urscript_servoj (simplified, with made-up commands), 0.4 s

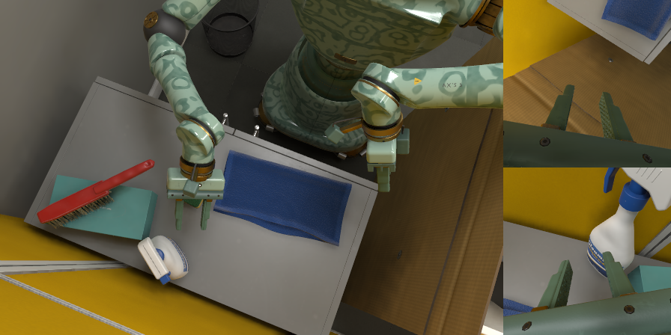R joints 69 35 -51 95 57 -79 41, 692 -185 175, 77 16 -62, 38 -89 24, 41. L joints 147 17 -121 116 130 -103 39, 475 143 275, 42 42 -80, -87 -8 -49, 34. Torso joints 267. Camera 722 -45 1134, -19 -7 -98, -37 93 1
right: servoj([1.2010, 0.6036, -0.8893, 1.6598, 1.0010, -1.3829, 0.7119])
right: rq_move(159)
left: servoj([2.5713, 0.2923, -2.1051, 2.0240, 2.2733, -1.7960, 0.6810])
left: rq_move(175)
set_torso([0.267])

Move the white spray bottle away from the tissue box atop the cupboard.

right: servoj([1.1435, 0.5440, -0.8368, 1.6759, 0.7142, -1.3987, 1.0166])
